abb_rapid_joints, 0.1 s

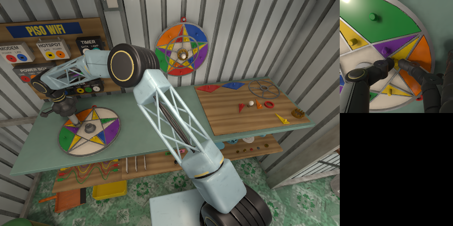R joints -26 56 37 69 -33 66 32, 649 595 34, 0 0 -100, 85 53 0, 6, tips 0 -16 175, 30 108 171, 0 13 178, -30 102 174. Torso joints 335. Base. Camera 17 189 724, 65 -13 -75, -19 -98 0
MoveAbsJ [-25.8,55.8,37.4,68.8,-33.3,65.5,32.4], vmax, fine, tool0;
g_MoveTo 5.6;
Set_thumb [0.0,-16.0,175.5];
Set_index [30.3,107.7,170.5];
Set_middle [0.0,13.0,177.7];
Set_ring [-30.3,101.7,174.1];
Set_torso [334.7];
Set_base [0.0,0.0,0.0];

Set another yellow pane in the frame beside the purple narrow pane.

MoveAbsJ [-26.7,55.3,35.6,68.9,-31.8,65.0,31.6], vmax, fine, tool0;
g_MoveTo 0.0;
Set_thumb [0.0,-11.0,172.9];
Set_index [30.3,107.9,170.7];
Set_middle [0.0,4.5,174.2];
Set_ring [-30.3,104.2,173.1];
